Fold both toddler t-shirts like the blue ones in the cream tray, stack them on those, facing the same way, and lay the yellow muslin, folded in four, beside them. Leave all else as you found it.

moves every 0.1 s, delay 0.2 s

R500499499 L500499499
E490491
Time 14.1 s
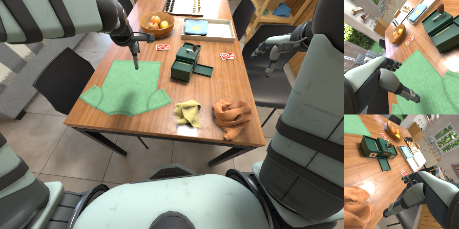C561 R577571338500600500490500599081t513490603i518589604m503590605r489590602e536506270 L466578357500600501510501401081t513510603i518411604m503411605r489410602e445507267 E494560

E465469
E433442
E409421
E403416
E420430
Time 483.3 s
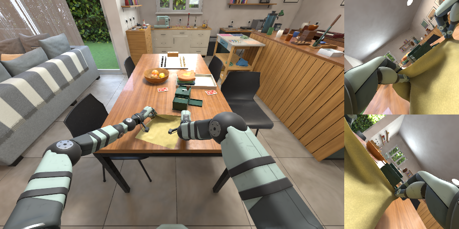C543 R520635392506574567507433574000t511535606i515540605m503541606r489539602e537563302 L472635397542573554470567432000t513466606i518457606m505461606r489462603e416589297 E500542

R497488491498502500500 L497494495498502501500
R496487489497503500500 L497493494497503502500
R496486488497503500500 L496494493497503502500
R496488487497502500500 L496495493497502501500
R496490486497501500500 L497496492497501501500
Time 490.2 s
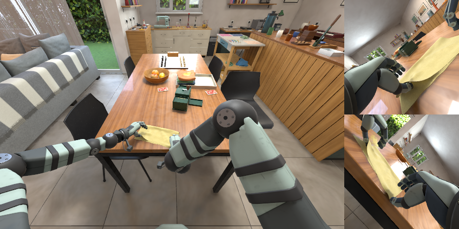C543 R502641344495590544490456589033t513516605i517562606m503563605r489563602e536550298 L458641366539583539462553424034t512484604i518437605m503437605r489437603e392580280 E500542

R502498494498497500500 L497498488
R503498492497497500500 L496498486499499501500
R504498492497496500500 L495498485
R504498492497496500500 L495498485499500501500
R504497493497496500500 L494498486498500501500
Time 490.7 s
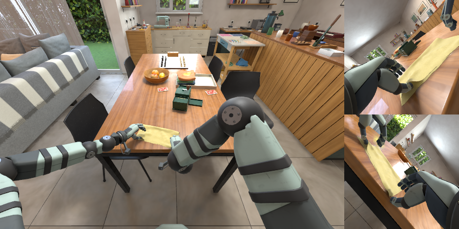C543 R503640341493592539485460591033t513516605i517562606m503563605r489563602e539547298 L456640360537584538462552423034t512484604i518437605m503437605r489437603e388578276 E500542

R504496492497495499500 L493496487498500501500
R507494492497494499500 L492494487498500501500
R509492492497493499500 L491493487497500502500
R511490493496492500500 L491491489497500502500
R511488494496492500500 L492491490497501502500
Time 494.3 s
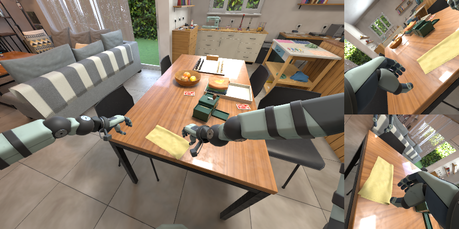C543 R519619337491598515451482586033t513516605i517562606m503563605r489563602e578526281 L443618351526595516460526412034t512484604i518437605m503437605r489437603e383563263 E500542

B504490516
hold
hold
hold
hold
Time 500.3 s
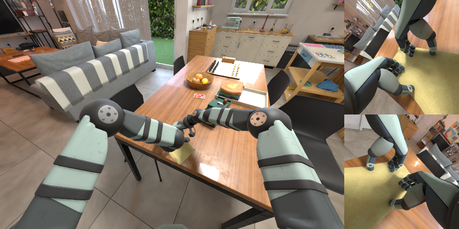C543 R507644360492599489409497542045t513510605i518568606m503569605r489569602e562560303 L493645345510599509549503413046t512490604i518431605m503431605r489431602e460551299 E500542

R499502498 L500502499
R500502498 L500502499
R500503499
R500503499
hold
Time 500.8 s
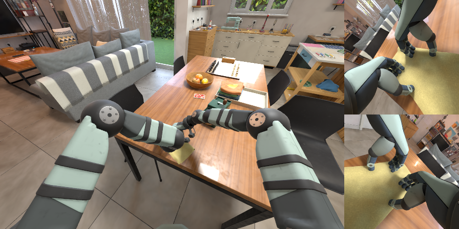C543 R507645360492599489409497542045t513510605i518568606m503569605r489569602e562561304 L493645346510599509549503413046t512490604i518431605m503431605r489431602e460552300 E500542

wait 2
Rt500505500i500497500m500497500r500496500 Lt500496500i500504500m500503500r500504500
Rt500506500i500495500m500495500r500495500 Lt500494500i500505500m500505500r500505500
Ri500495500r500495500 Li500505500r500505500
Rt500505500i500494500m500495500r500495500 Li500505500m500505500r500506500
Rt499505500i500494500m500495500r500495500 Lt500496500m500504500r500506500
Ri500493500m500495500r500495500 Lt500496500i500504500m500504500r500506500
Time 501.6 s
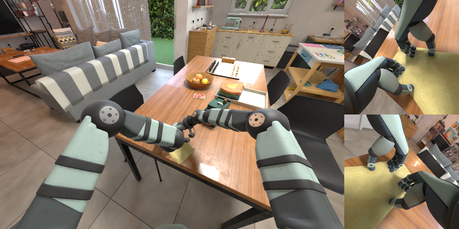C543 R506645360492599489409497542037t513514605i517563606m503564605r489563602e562561304 L493645346510599509549503413037t512486604i518437605m503436605r489436603e460552300 E500542

Rt499505500i500493500m500495500r500495500 Lt500496500i500504500m500504500r500506500
Rt500505500i500493500m500495500r500495500 Lt500496500m500504500r500506500
Rt500505499i500493499m500495500r500495500 Lt500495500i500503500m500504500r500506500
Rt500506499i500493499m500495500r500495500 Li500503500m500504500r500506500
R500502499t500505500i500493500m500495500r500495500 Lt500495500i500503500m500504500r500506499
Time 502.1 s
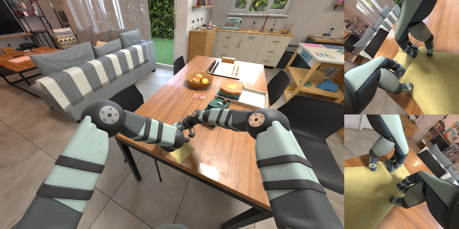C543 R506645360492599489409497542026t513517605i518554606m503558605r489557602e562561304 L493645346510599509549503413030t512484604i518442605m503441605r489445603e460552300 E500542

R500502499t500504500i500495500m500496500r500495500 Lt500495500i500503500m500504500r500506499
Rt500504501i500494500m500496501r500495500 Lt500495500i500503501m500504501r500506500
Rt499505500i500493499m500496500r500495500 Lt500494500i500503501m500504501r500505500
R500503499t499505500m500496500r500494500 Lt500494500i500504500m500504500r500505500
Rt499507499i500494498m500495500r500494500 Lt500494500i500506500m500505500r500506500
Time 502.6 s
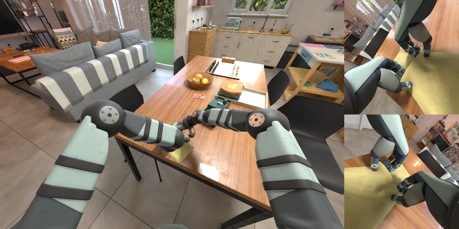C543 R506645360492599489409497542013t513523605i518546606m504552605r489549602e562561304 L493645346510599509549503413020t513479605i518446605m503447605r489453602e460552300 E500542

Rt500507499i500495498r500494500 Lt500494500i500507500m500505500r500505500
Rt500507500m500495500r500494500 Lt500494500m500505500r500505500
Rt500506500m500495500r500495500 Lt500494500i500507500m500505500
Rt500502500i500498500m499500500 Lt499494500i500507499m500505500
R502503498 Lt499493499i500508498m500505500
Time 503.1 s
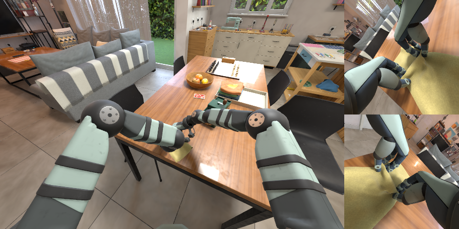C543 R506645360492599490409497542003t513528606i518540604m504547606r489540603e562561304 L493645346510599509549503413005t513471605i518453606m504453605r489461602e461552300 E500542

Rt500506498i499501500m500498499 Lt499492499m500506500
Rt500512497i499499499m500496499 Lt500493498i499505498m500502499
Rt501517495i499496498m500495498 Lt500486496i498508497m500503498
Rt502519494i499493497m500494498 Lt501481493i498512496m500505497
Lt501480493
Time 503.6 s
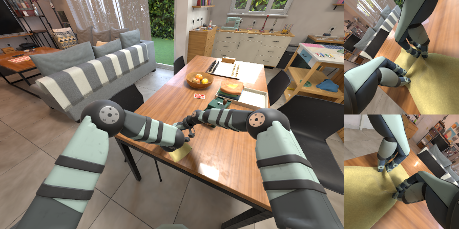C543 R506645360492599489409497542002t513530605i518542605m503547605r489539603e562561304 L493645346510599509549503413001t513469606i518456606m504455606r489461603e461551300 E500542

Li499513495
L499503498
hold
Lm500507497
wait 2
L500502498t501479492
hold
L500503498
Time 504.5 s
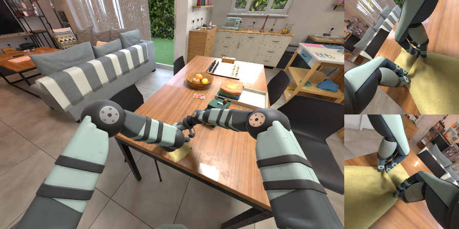C543 R506645360492599489409497542000t513531605i517543605m503545605r489538603e562561304 L493645346510599509549503413001t513470606i520458606m502456606r489461603e460551300 E500542

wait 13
R501499500 L499499498
R501494500 L499494498
R501488500500501500500 L499489498499500499500
R500483499500501500500 L500484498
R500481499t502516494 L499482498
R500481499 L499482498
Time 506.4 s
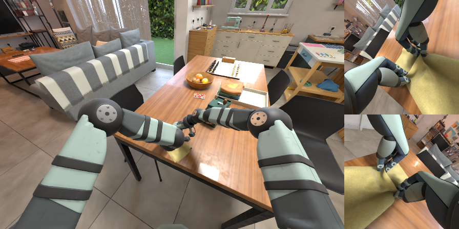C543 R507641360492599489410497543000t512532605i517543606m503544605r489538603e563558302 L493641345511599508549502413000t513470606i520458606m502456606r489462603e459548298 E500542

R500481500 L499482499
R500481500 L499482499
R500482499 L499482499
R500481499 L499481499
R500481499 L500481499500500501500
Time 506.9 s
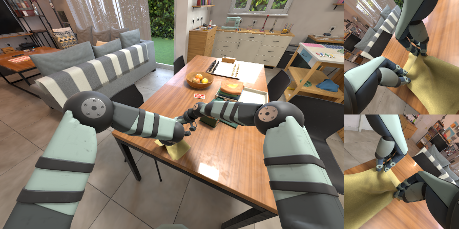C543 R507632360492599489410497543000t512532605i517543606m503544605r489538603e564552300 L493632345511599508549502413000t513470606i520458606m502456606r489462603e457542295 E500542

R500481500501500500500 L500481499
R500482499 L499482499501500501500
R500482499501500501500 L499482499
R500481499 L499481498
R500481499 L500481499501501501500
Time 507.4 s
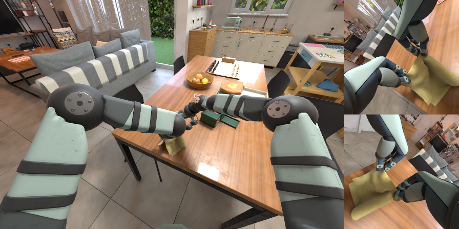C543 R507622360491599490410496543000t512532605i517543606m503544605r489538603e564546298 L493622345509599509549503413000t513470606i520458606m502456606r489462603e456536292 E500542

R501482499501502501500 L499482499501502501500
R502482499502504501500 L499482500502504501500
R503482497502507502500 L500482502502507502500
R505483497503510502500 L500483502503511503500
R506484496503512502500 L500484503503512502500
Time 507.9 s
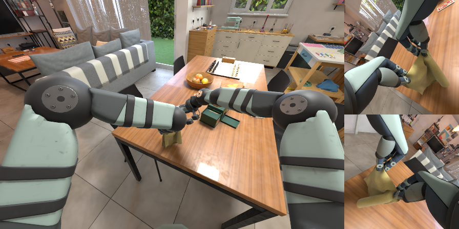C543 R507613360489599492411494546000t512532605i517543606m503544605r489538603e567540294 L493613346508599511545506411000t513470606i520458606m502456606r489462603e454531288 E500542

R505486496503512502500 L499486503503512502500e485496498
R504489497503510502500 L499489503503510502500
R503492498502507501500 L499492501502507501500
R502495499501504501500 L499496500501504500500
hold
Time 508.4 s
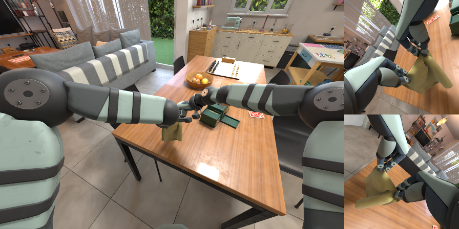C543 R510606359484599500423487562000t512532605i517543606m503544605r489538603e572534288 L493606348506599514526512404000t513470606i520458606m502456606r489462603e448528286 E500542

R500500499
hold
L499499499
hold
R500499499 L500498499
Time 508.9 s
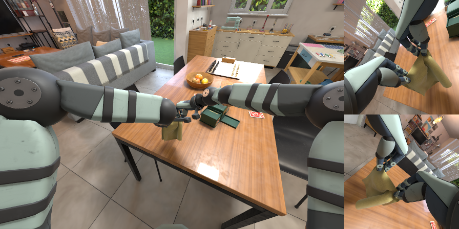C543 R510605359483599501424487564000t512532605i517544606m503544605r489538603e572533288 L493605348507599515524513404000t513470606i520458606m502456606r489462603e448528286 E500542

R501495501502502500500 L500495502502502501500
R502490504504503502500 L501491505504504503500
R503486506506505503500 L501486509506506504500
R503483507508506504500 L502483512507507504500
R503481508508506504500e509498495 L502481513508508504500
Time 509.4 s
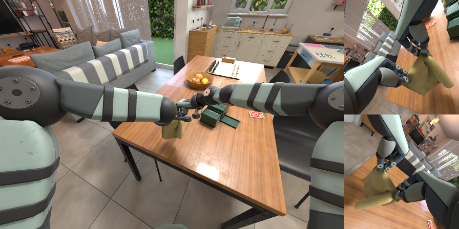C543 R511602361481598507427482566000t512532605i517544606m503544605r489538603e574532286 L493602351504598519518518403000t513470606i520458606m502456606r489462603e448527285 E500542

R503481508508506503500e508498495 L502481513508508504500
R503481508509507503500 L502481513508508504500
R503481508509507503500 L502482512508507504500
R503481507509507503500 L501481513509507503500
R503481508509507503500 L501481513509508503500
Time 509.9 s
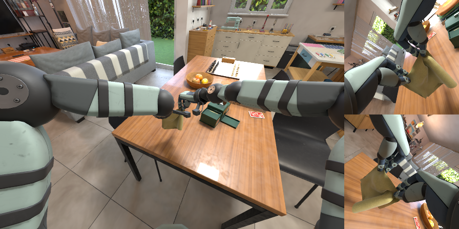C543 R513592366477594524437467570000t512532605i517543606m503544605r489538603e577530283 L494592359500594533503533406000t513470606i520458606m502456606r489462603e447525283 E500542

R503482508509507503500 L501481513509508502500
R503482508508507503500 L502482512509507502500
R503481508508508503500 L502482513509507502500
R502482508509508503500 L501482513509507501500
R502483507509507502500 L501483511509506501500
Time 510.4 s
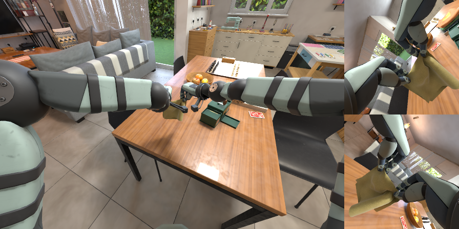C543 R515581372477587544451451572000t512532605i517543606m503544605r489538603e578527280 L496581368501587549487549414000t513470606i520458606m502456606r489462603e444524282 E500542

R502485506507506501500 L501485510508505501500
R501488504505504501500 L501488508506504500500
R501491503504503501500 L500491505504503500500
R500495501503502501500 L500495502502502500500
R500498499501501500500 L500498500
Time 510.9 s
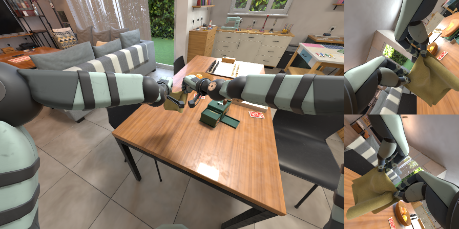C543 R516575376479581554458443570000t512532605i517543606m503544605r489538603e577526279 L496575373504581558481558421000t513470606i520458606m502456606r489462603e442524281 E500542

hold
hold
hold
hold
R499499499
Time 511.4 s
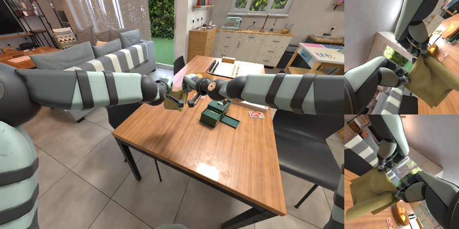C543 R516575376479581555458442570000t512532605i517543606m503544605r489538603e577526279 L496575373505581558480558421000t513470606i520458606m502456606r489462603e441524281 E500542

L500500498
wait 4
L499499499 B501500499
B506500495
B512501488
B519501482
B526500477
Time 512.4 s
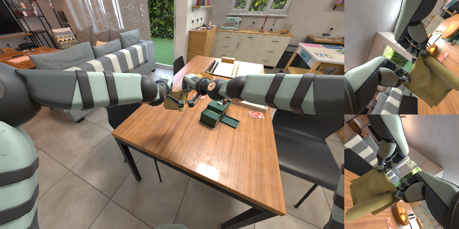C543 R516574376479581555458442570000t512532605i517543606m503544605r489538603e577526280 L497574373505581559480558421000t513470606i520458606m502456606r489462603e442524284 E500542

B532499471
B537500466
B541500461
B546499457
B549499454
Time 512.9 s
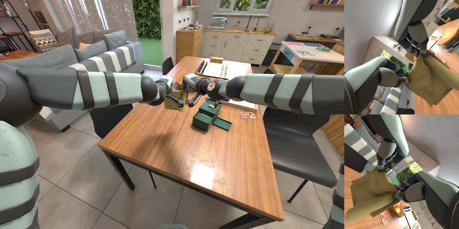C543 R516575376479581555458442570000t512532605i517543606m503544605r489538603e577526280 L496575373505581558480558421000t513470606i520458606m502456606r489462603e442524285 E500542

B552499452
B555499449
B557498447
B557498447
B557498447
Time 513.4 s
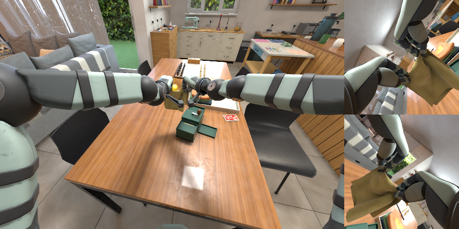C543 R516575376479581555458442570000t512532605i517543606m503544605r489538603e578526280 L497575373505581558480558421000t513470606i520458606m502456606r489462603e443524286 E500542

B557499447
B554499449
B552499452
B549499455
B546499457
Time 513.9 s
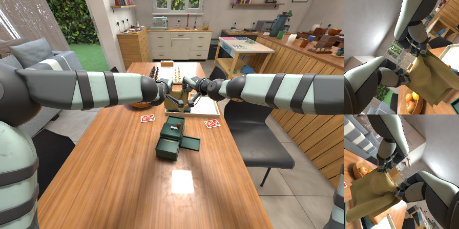C543 R516575376479581555458442570000t512532605i517543606m503544605r489538603e577525278 L497575373505581558480558421000t513470606i520458606m502456606r489462602e441524281 E500542

B541499461
B537500466
B531500471
B525500476
B519500482
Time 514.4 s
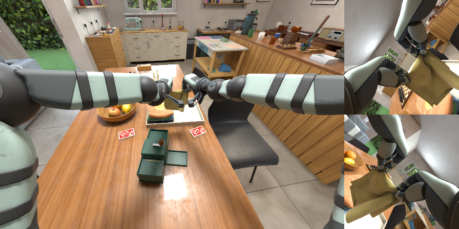C543 R516575375479581555458442570000t512532605i517544606m503544605r489538603e577525278 L496575373505581558480558421000t513470606i520458606m502456606r489462602e441523281 E500542

B513500489
B506500495
hold
hold
R500500505 L500500505
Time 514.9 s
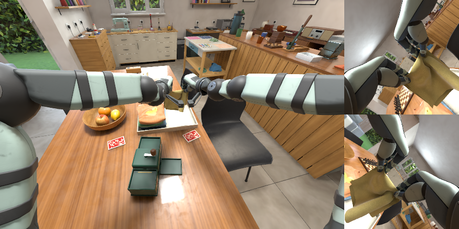C543 R516575375479581555458442570000t512532605i517544606m503544605r489538603e577525278 L496575372505581558480558421000t513470606i520458606m502456606r489462602e441523280 E500542

R501502515501499500500 L501502514501500500500
R502505523 L503505522502500500500
R503506526502499501500 L503506525
R503506526503499501500 L504507525502499500500
R503507524503499501500 L503507524503499500500
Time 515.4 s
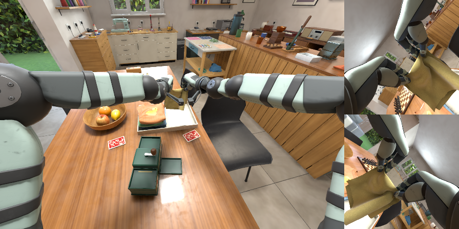C543 R517576383479580555458441569000t512532605i517544606m503544605r489538603e575530284 L497576380505580560480559422000t513470606i520458606m502456606r489462602e444528286 E500542

R502508523503499501500 L503508523503500500500
R502510523 L502509522503500501500
R502511522503500500500 L502511521503499501500
R501511520503500500500 L502512520503499500500
R502511519503500501500 L502512518503499500500
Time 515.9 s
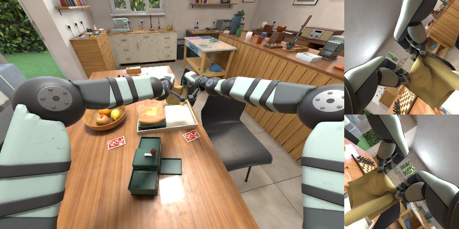C543 R518581396477578558457438566000t512532605i517544606m503544605r489538603e571539292 L499581393503577563481562424000t513470606i520458606m502456606r489462602e451536292 E500542

R501512518503499501500 L501512517503500500500
R501513516503499501500 L501512516503500500500
R500514515503500501500 L501514515503499500500
R500515514503500501500 L501516514503499501500
R500517513503500501500 L501517513503500501500
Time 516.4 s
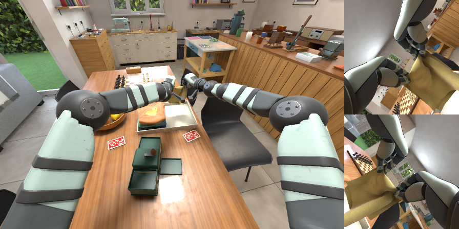C543 R519588407475574562458434562000t512532605i517544606m503544605r489538603e567551299 L500588403502574567481566427000t513470606i520458606m502456606r489462602e456547298 E500542

R501519512503500500500 L500519512503500500500
R500521512504500500500 L500521511503500500500
R500522511504500501500 L500523510504500500500
R500524509503500501500 L500524509504500500500
R500523507503500501500 L500523508503500501500
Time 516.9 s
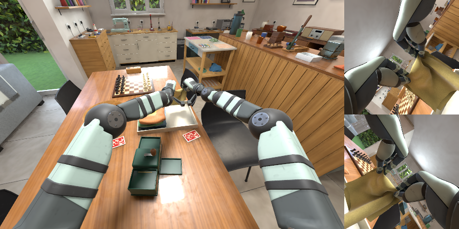C543 R520599415475570566458430558000t512532605i517543606m503544605r489538603e562566304 L500598411501571571481569431000t513470606i520458606m502456606r489462602e461560302 E500542

R499521506503500501500 L499520506503500501500
R499516504 L500516503
R499511500502501500500 L499512501502500500500
R500505497 L499506499
hold
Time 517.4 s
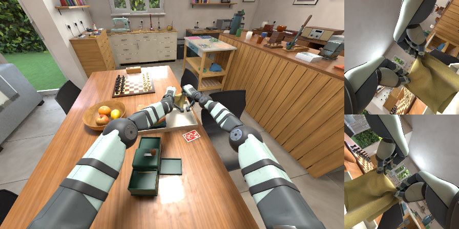C543 R520610419474567569459427555000t512532605i517543606m503544605r489538603e555584305 L501610415500567574480573434000t513470606i520458606m502456606r489462602e465572303 E500542

R500498496
hold
hold
hold
hold
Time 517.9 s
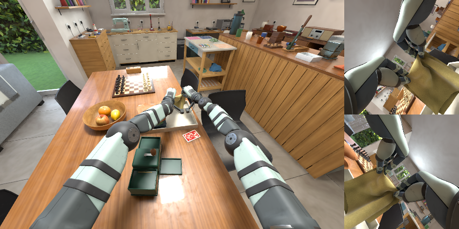C543 R520611420474567570459427555000t512532605i517543606m503544605r489538603e554585305 L501611416500567574480573435000t513470606i520458606m502456606r489462602e465573303 E500542

hold
L499498498
hold
hold
hold
hold
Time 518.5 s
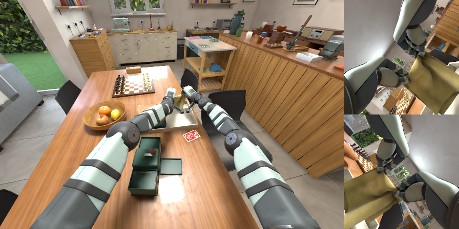C543 R520611420474567570459427555000t512532605i517543606m503544605r489538603e554585305 L501611416500567574480573435000t513470606i520458606m502456606r489462602e465573303 E500542

hold
R499499496
R500502496 L499502498
R500506495 L499506497
R499509494499500500500 L499509496499501500500
R500510493498500499500 L498511496
R501511493498500499500e497506499 L498511496498500499500
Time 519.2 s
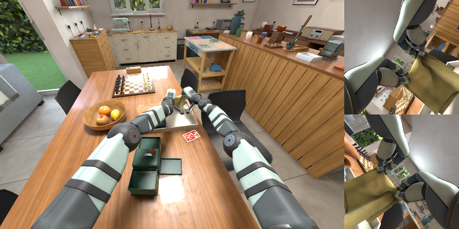C543 R520613419474567570459427555000t512532605i517543606m503544605r489538603e554587305 L501613415501567574480573434000t513470606i520458606m502456606r489462602e465575303 E500542

R502511492498500499500e497506500 L500511495498500499500
R500509491498499500500e500499500 L500509494498500499500
R502507490498500500500 L499508493498500500500
R501507489497499499500 L500508491497499500500
R502505488496499499500 L501506489496499499500
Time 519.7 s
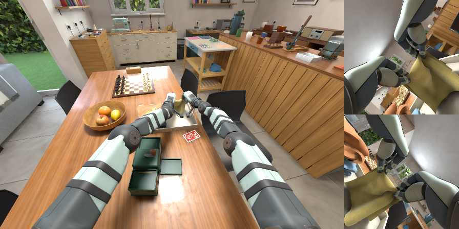C543 R521620416475570567458430558000t512532605i517543606m503544605r489538603e555584305 L501620413501570571480570431000t513470606i520458606m502456606r489462602e464576303 E500542

R502506487496499499500 L501506487496499499500
R501505487496499499500 L501505487496499499500
R501506488495499499500 L501506488496499499500
R502506488495499499500 L500506488496499499500
R502507489496499499500 L501507488496499499500
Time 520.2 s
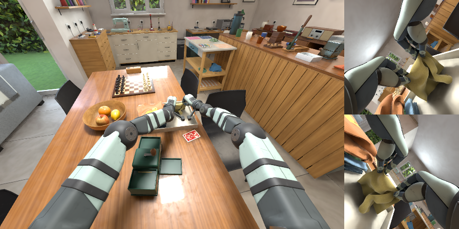C543 R522624411474576560456436562000t512532605i517543606m503544605r489538603e558576305 L502624408501575566483565426000t513470606i520458606m502456606r489462602e463572303 E500542

R501507489496500499500 L501506489496500500500
R501507489496500499500 L501506489495500500500
R501506489496499499500 L501506489495499499500
R501505490496499499500 L501506490496499499500
R501505491496499499500 L500506492497500499500e497504502
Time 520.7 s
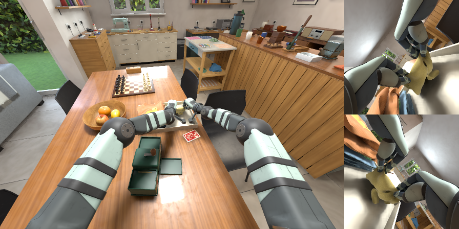C543 R523628407475580555454440566000t512532605i517544606m503544605r489538603e560571305 L503628403501580560484559421000t513470606i520458606m502456606r489462602e462569303 E500542

R501504493497500499500 L500504493497500499500e497503501
R500503495498500499500 L500503494e500503501
L500501496499500500500e501503500
Le500504500
L499499499
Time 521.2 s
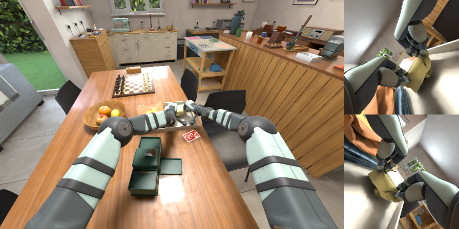C543 R523630404476583551453444569000t512532605i517544606m503544605r489538603e560569305 L503630400502583556485556418000t513470606i520458606m502456606r489462602e461569304 E500542

hold
hold
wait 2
Re510508500
R499499498e516510499
Re515511499
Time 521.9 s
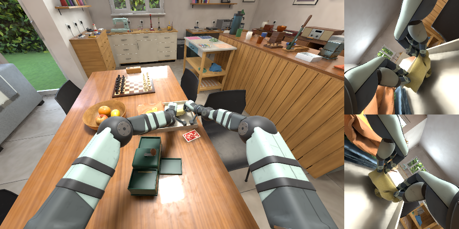C543 R523630404476583551453444569000t512532605i517544606m503544605r489538603e562570305 L503630400502583556485556418000t513470606i520458606m502456606r489462602e461569304 E500542

R499498498e512511499
Re512513500
Re510513500
R499498499501500501500e509515499
Re509517499
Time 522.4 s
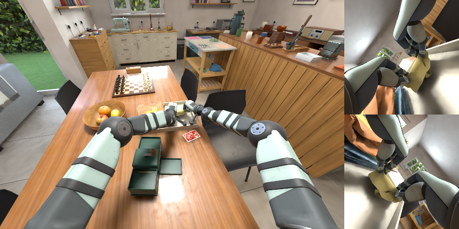C543 R523631404476583550453445569000t512532605i517544606m503544605r489538603e570574304 L503631400502583556485556418000t513470606i520458606m502456606r489462602e460569304 E500542

Re508516498 Le501504500
R499498499e506515498 Le501503500
Re504515498
R499498499e503515498
R499495499501500500500e502512499 L499497499
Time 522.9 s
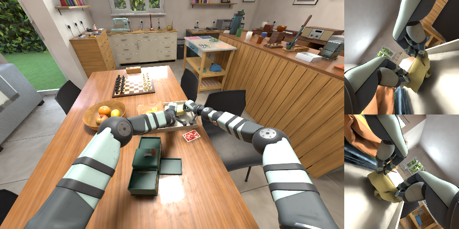C543 R523631404476583551454444569000t512532605i517544606m503544605r489538603e575581302 L503630400502583556485556418000t513470606i520458606m502456606r489462602e460569304 E500542

R500492500 L499493500501500500500
R499489502502500501500 L499488502502500500500
R499486503503500501500 L499486503503500500500
R499485504503500501500 L499485504504500501500
R499485505504501501500 L500486505504500501500
